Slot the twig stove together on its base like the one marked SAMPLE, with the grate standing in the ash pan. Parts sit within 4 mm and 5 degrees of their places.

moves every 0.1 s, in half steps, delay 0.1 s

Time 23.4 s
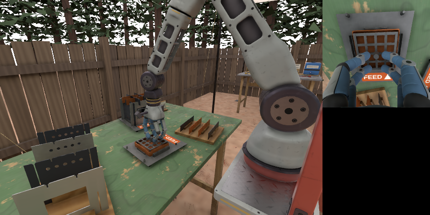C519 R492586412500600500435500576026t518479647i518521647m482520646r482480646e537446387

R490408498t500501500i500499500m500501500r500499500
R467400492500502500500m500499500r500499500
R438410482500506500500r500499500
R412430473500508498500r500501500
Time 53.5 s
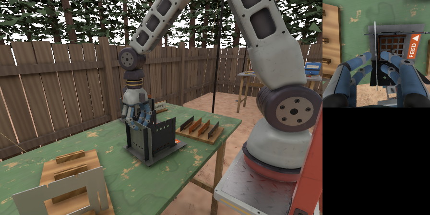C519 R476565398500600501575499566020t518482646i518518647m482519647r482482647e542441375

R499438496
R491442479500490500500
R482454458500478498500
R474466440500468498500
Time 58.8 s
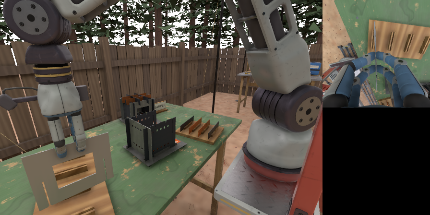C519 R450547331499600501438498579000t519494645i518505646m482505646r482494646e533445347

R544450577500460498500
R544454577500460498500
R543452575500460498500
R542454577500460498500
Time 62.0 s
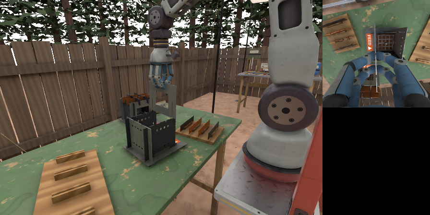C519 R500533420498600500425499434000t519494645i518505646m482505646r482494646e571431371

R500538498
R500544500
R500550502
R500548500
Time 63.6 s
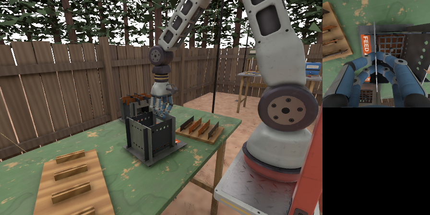C519 R500565420499600500425499434000t518494645i518505646m482505646r482494646e556436381

R500510500
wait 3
Rt500513494i501480489m501481490r501520490
Rt501500500i500499500m500499500r500501500
Rt500499500i500501500m500501500r500499500
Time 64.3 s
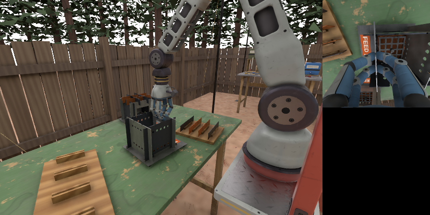C519 R500567420499600500425499434000t518493645i518505646m482505646r482494646e554437382

hold
Rt500500499i500500499m500500499r500500499
Rt500500499i500500499m500500499r500500499
Rt500495500i500505500m500504500r500495500
Rt500490500i500512500m500511500r500490500
Rt500490500m500511500r500490500
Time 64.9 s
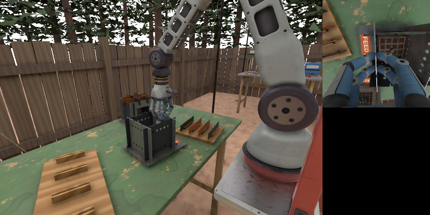C519 R500567420499600500425499434002t518490645i518508646m482508646r482491646e555437382

Rt500495500i500507500m500507500r500494500
Rt500499501
R500490500
R500474500m500500501
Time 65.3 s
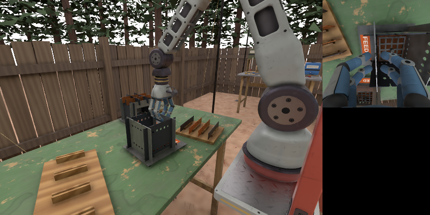C519 R500567420499600500425499434021t518481646i518518646m482518646r482482646e554437382

R500454500
R502440500
R507442504500504500500i500500501
R515460512500514498500
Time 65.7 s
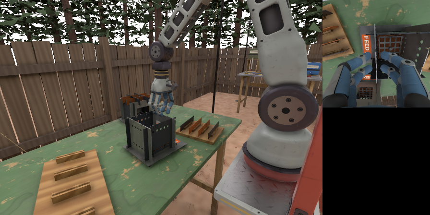C519 R501559420499600500425499434020t518482647i518518646m482518647r482482646e559435379

R526484521499524498500
R536500528499532498500
R544508532498536500500
R547514533500538498500
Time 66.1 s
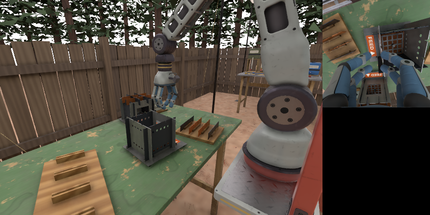C519 R505554423499600499416499446021t518482647i518518647m482518647r482482646e564433378

R547518533500538498500
R545520532500538498500
R545522532499538498500
R545524534499538498500
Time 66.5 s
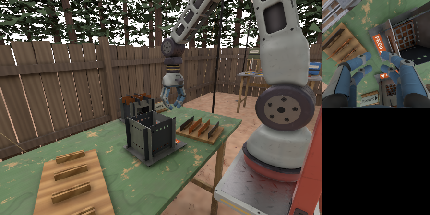C519 R515558430500600499404500471021t518482647i518518647m482518647r482482646e566434381

R545526534500538498500
R545526532500538498500
R545528532500536498500
R545530532500536498500
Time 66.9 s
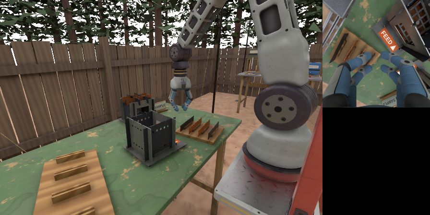C519 R524563437501600498400501497021t518482647i518518647m482518647r482482646e566435386

R545530532501538496500
R545530532501538496500
R545534532500538498500
R545538532500538498500
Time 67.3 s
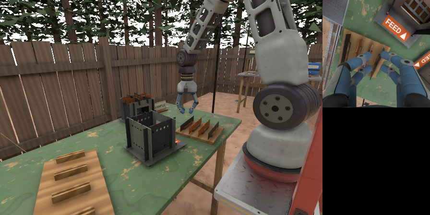C519 R533569443502600498403503524021t518482647i518518647m482518647r482482646e566436392

R545540532501538496500
R544544532501536496500
R536544528500530498500
R526542519500522498500
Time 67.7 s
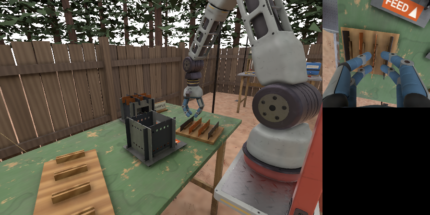C519 R542577450503600497413504548021t518482647i518518647m482518647r482482646e566440401

R516532510502514499500
hold
hold
hold
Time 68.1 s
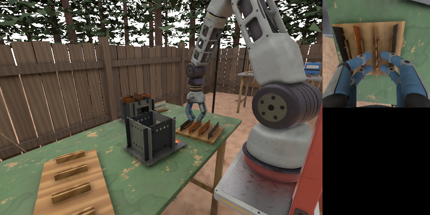C519 R546583453504600497419505558021t518482647i518518647m482518647r482482646e566443407

R500500500
R500504500
R500514500
R500524500
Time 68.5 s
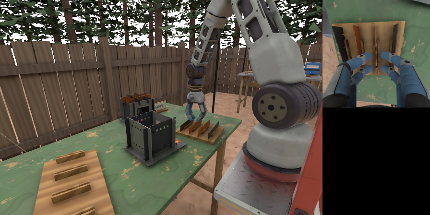C519 R546584453504600498419504558021t518482647i518518647m482518647r482482646e566443407

R500534500
R500534500t501503500i500496500m500496500r500502501
R500526500t501505500i500494500m500494500r500504501
R500514500500500502500r500504500
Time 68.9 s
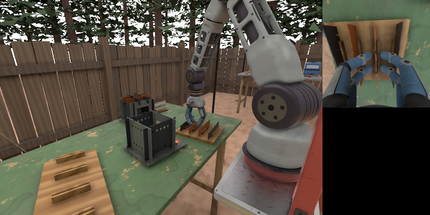C519 R546590453504600497419505558018t518483647i518517647m482516647r482482647e563446411

Rt500505500i500494500m500494500r500506500
Rt500505500i500494500m500494500r500506500
Rt500505500i500494500m500494500
Rt500505500i500494500m500494500r500506500
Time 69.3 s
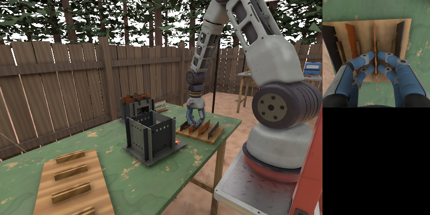C519 R546591453503600497419504558005t519490647i518510647m482510647r482489647e563447413

Rt500505500i500495499r500506499
Rt500504498i500494497m500494497r500506497
Rt500514492i500479488m500479488r500520489
Rt500522486i500467477m500466477r500532479
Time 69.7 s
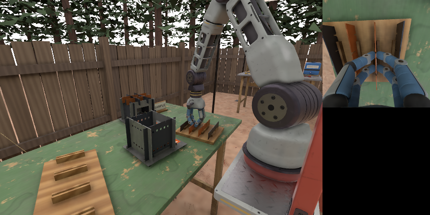C519 R546591453503600497419504558000t519492647i518507647m482507647r482492647e563447413

Rt500526484i500463473m500463473r500536475
Ri500464474
R500490500t500524485
R500470500r500534476
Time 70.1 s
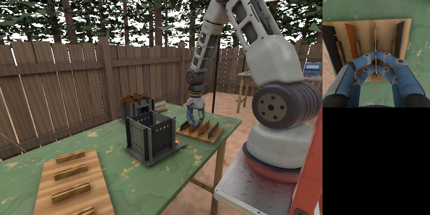C519 R546591453503600497419504558000t519494646i518505646m482505646r482494646e563447413

R497442497500498500500
R488414491500492500500
R474400481500484500500
R460398471500476500500
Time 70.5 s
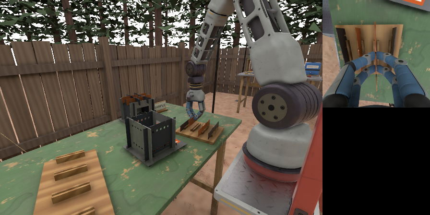C519 R545578451503600497416504555000t519494645i518505646m482505646r482494646e566442405

R446408459500468500500
R440420454500464502500
R434436450498462501500
R434448450498460501500
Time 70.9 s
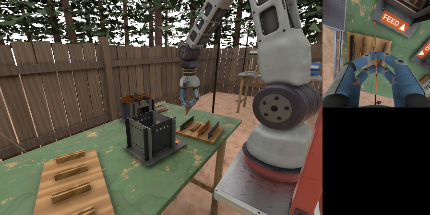C519 R534560443503600499406503535000t519494645i518505646m482505646r482494646e569435388

R432456450500460502500
R434460450500460502500
R432468450500460502500
R434474450500460502500
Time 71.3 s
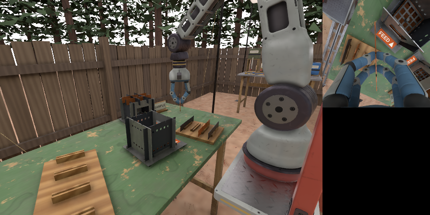C519 R520552433503600499400503507000t519494645i518505646m482505646r482494646e570432379

R434478450500460502500
R435482448498460500500
R433486448498460500500
R432490450500460502500
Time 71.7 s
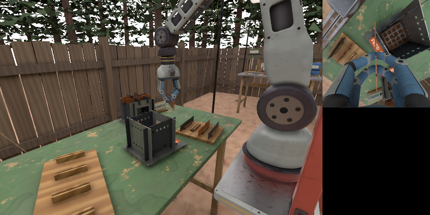C519 R507547422503600500402503478000t519494645i518505646m482505646r482494646e567432375

R434494450500460502500
R434500450500460502500
R435510448500460502500
R436520451500460502500
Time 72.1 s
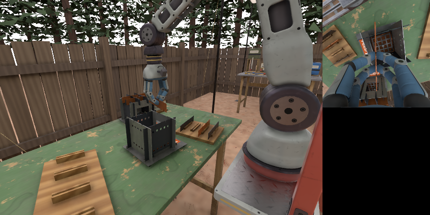C519 R493547412502600500413502452000t519494645i518505646m482505646r482494646e562433374

R445530457500466500500
R462538472500478500500
R481534485500488502500
R493520494
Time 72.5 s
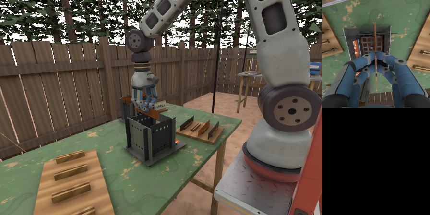C519 R484553405502600501424502435000t519494645i518505646m482505646r482494646e553436374

R499504498
hold
hold
hold
R500508502498500501500
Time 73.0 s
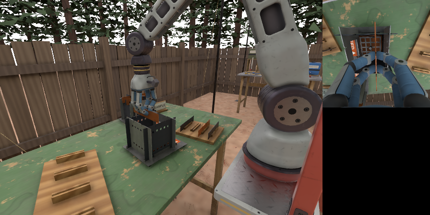C519 R483554404501600501425502434000t519494645i518505646m482505646r482494646e552436374

R501518502
R501524502498498501500
R500522500
R500524500
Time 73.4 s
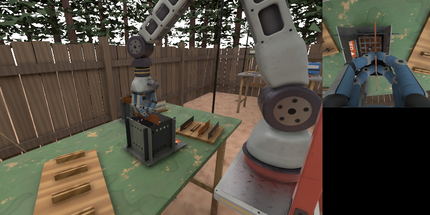C519 R483557404500600500425500433000t519494645i518505646m482505646r482494646e551437375

R500524500
R500518500
R500512500
R500506500
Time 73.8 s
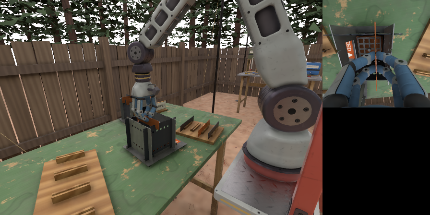C519 R483562404500600499426500433000t519494645i518505646m482505646r482494646e548438376

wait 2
Rt500519489i500472482m500471481r500527484
Rt500507497i500490495m500489495r500510496
R500500500t500499500i500500501m500500501r500500501
Ri500501500m500501500r500499500
Rt500499500
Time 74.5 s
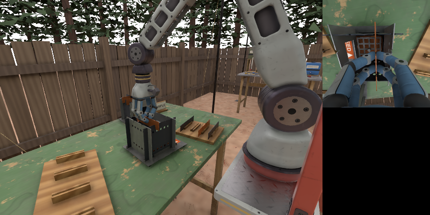C519 R483562404500600499426500433000t519493646i518506646m482506647r482493646e548438376

Ri500500499m500500499r500500499
Rt500498499i500502499m500502499r500498499
Rt500493500i500508500m500509500r500493500
Rt500489500i500512500m500513500r500489500
Rt500492501i500509501m500509501r500492501
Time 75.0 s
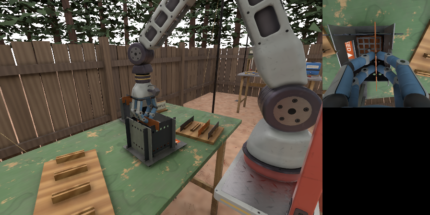C519 R483563404500600499426500433004t519489645i518509646m482509646r482490646e548438376

R500486500
R500466500
R500446500
R501438502500502500500
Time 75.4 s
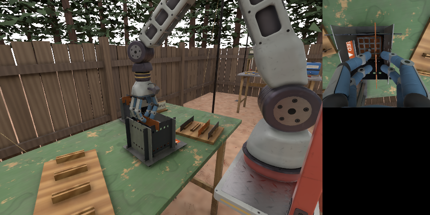C519 R483560404500600499426500433021t519481646i518518647m482518647r482482647e550437376

R515448508500508500500
R532468519500518500500
R552488530500528500500
R567500538500534500500
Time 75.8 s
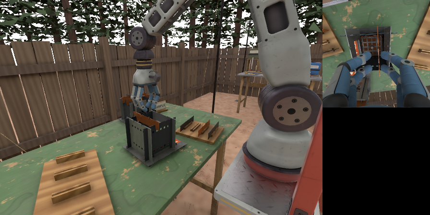C519 R486550406500600500422500438021t519481646i518518647m482518647r482482647e557435374

R575508540500538500500
R575514540500538498500
R574518542500538498500
R574522542500538498500
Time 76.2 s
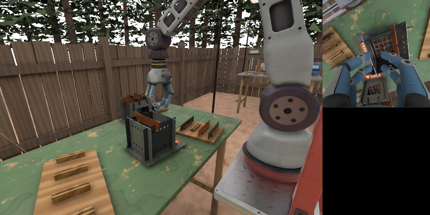C519 R500551414500600499409499460021t519481646i518518647m482518647r482482647e564433374

R574522542500540500500
R574524542500538500500
R576526542500538498500
R576530542500538498500
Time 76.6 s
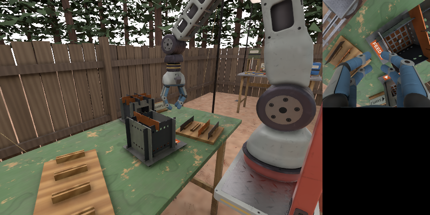C519 R515555422499600499401499486021t519481646i518518647m482518647r482482647e569432375

R574532542502540499500
R575532540502540499500
R575534540500538498500
R574538542500538500500
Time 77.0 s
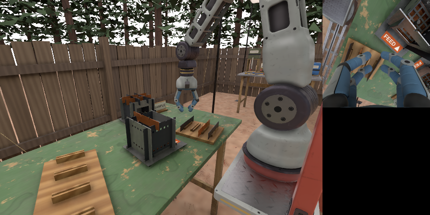C519 R531562431500600500401500514021t519481646i518518647m482518647r482482647e572432379

R574542542500538500500
R574546542502538499500
R572554541502538499500
R569562536500536498500
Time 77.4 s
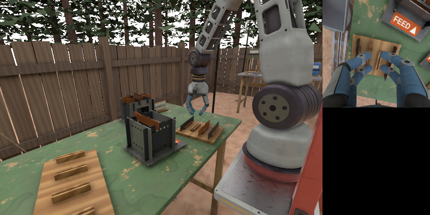C519 R546570439500600499408500540021t519481646i518518647m482518647r482482647e573434388

R553560528500528500500
R531552516500516500500
R513532507
R503514503
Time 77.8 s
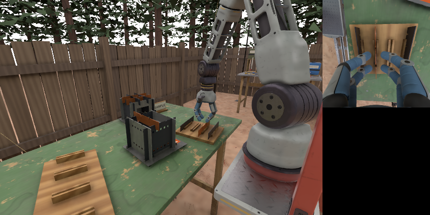C519 R556582445499600499418500557021t519481646i518518647m482518647r482482647e573438400

hold
hold
R500508500
R500520500
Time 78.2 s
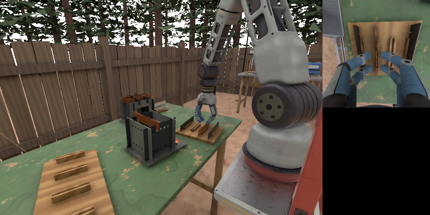C519 R557583446500600499418500558021t519481646i518518647m482518647r482482647e572439402

R498530500
R498534500t500501500i500498500m500497500r500502500
R500528500t500505500i500495500m500494500r500505500
R502520500
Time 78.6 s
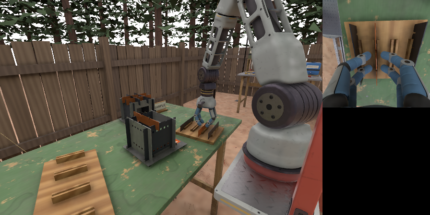C519 R557589446500600499418500558021t519482646i518518647m482518647r482482647e571442407

R500508500t500505500i500494500m500494500r500505500
Rt500505500i500494500m500494500r500505500
Rt500505500i500494500m500494500r500505500
Rt500505500i500494500m500494500r500505500
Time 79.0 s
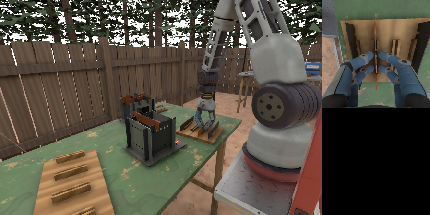C519 R557591446500600499418500558009t519488646i518512647m482511647r482487647e570443409

Rt500505500i500494500m500495499r500505500
Rt500505500r500505500
Rt500505498i500492496m500491496r500508497
Rt500514492i500477487m500476487r500522488
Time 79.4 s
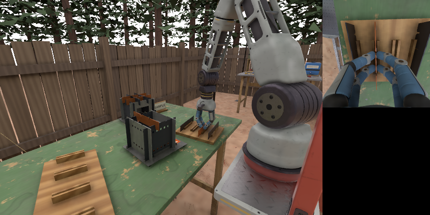C519 R557591446500600499418500557000t519492647i518507648m482507647r482492647e570443409

Rt500523485i500465475m500464475r500534476
Rt500525483i500463472m500462472r500536473
R500496500i500464473m500463473r500535474
R500478500i500464474r500535475
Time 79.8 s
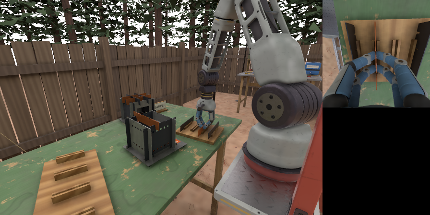C519 R557591446500600499418500557000t519494646i518505646m482505646r482494646e570443409

R500456500t500524485
R498436500
R493428496500496498500
R472428487500482498500
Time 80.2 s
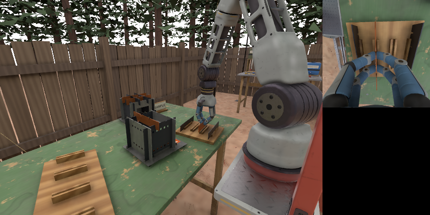C519 R557584445500600499418500557000t519494645i518505646m482505646r482494646e572439402

R450434477500470500500
R436442469500462500500
R432450466500460500500
R432456466500458500500
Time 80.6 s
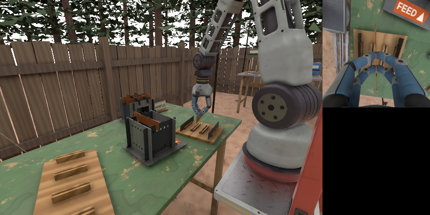C519 R548570441500600500409500542000t519494645i518505646m482505646r482494646e573434388

R432458466500460502500
R432460466498460501500
R432462466498460500500
R432466468500458500500
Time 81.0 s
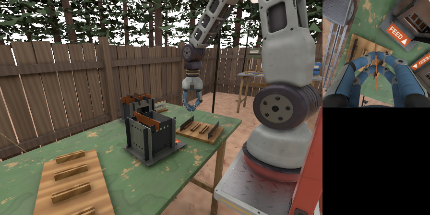C519 R534561434500600500401500514000t519494645i518505646m482505646r482494646e573432380

R432468466500458502500
R432470466500460502500
R432472466498460500500
R432474466498458500500
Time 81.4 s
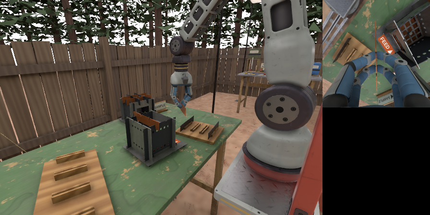C519 R521555427500600500401500485000t519494645i518505646m482505646r482494646e571432376

R432478468500458502500
R432482466500460502500
R432488466500460500500
R434496467498460500500
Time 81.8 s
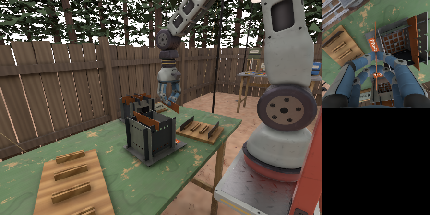C519 R507550421500600500410500457000t519494645i518505646m482505646r482494646e567432375

R440506470498464501500
R456522478500474502500
R473528485500484502500
R487522493500492500500
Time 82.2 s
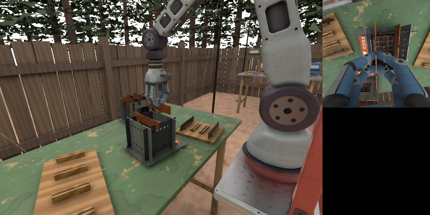C519 R495551415500600500423500436000t519494645i518505646m482505646r482494646e560434375

hold
R500500500
hold
R500502500500500502500
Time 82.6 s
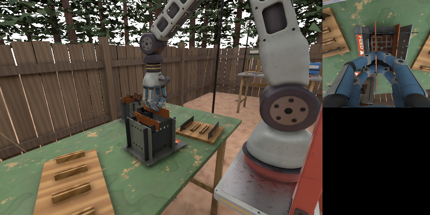C519 R493554414500600500425500434000t519494645i518505646m482505646r482494646e558435376

R502508500497500505500
R501516502494500509500
R501522502
R502524500
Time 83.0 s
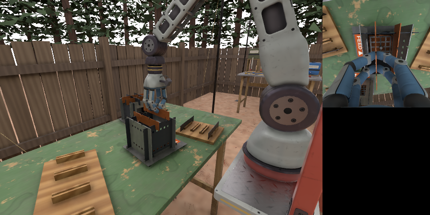C519 R493556414496600497425495434000t519494645i518505646m482505646r482494646e558435377

R500524498
R500522500
R500518500
R500514500
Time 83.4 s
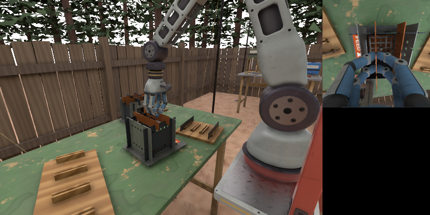C519 R494561414496600497425495434000t519494645i518505646m482505646r482494646e556436379

hold
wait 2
Rt500518490i500472482m500471482r500528483
R500500500t500506497i500489495m500489495r500510495
Rt500499500i500500501m500500501r500500501
